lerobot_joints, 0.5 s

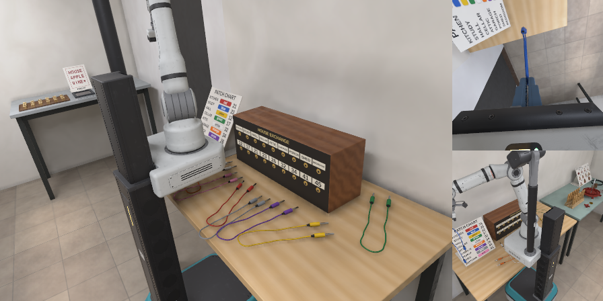R joints -68 12 92 3 61 -10, 256 506 495, 5 25 -97, -97 23 1, 3. Torso joints 612. Base. Camera -394 -961 682, 49 76 -43, 80 -59 -11
{"j1.pos": -67.7, "j2.pos": 11.9, "j3.pos": 92.4, "j4.pos": 3.2, "j5.pos": 61.4, "j6.pos": -9.9, "grip.pos": 2, "t1.pos": 611.9, "forward.pos": 0.0, "left.pos": 0.0, "turn_left.pos": 0.0}

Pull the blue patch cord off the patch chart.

{"j1.pos": -67.6, "j2.pos": 11.9, "j3.pos": 92.4, "j4.pos": 3.2, "j5.pos": 61.4, "j6.pos": -10.0, "grip.pos": 0, "t1.pos": 611.9, "forward.pos": 0.0, "left.pos": 0.0, "turn_left.pos": 0.0}
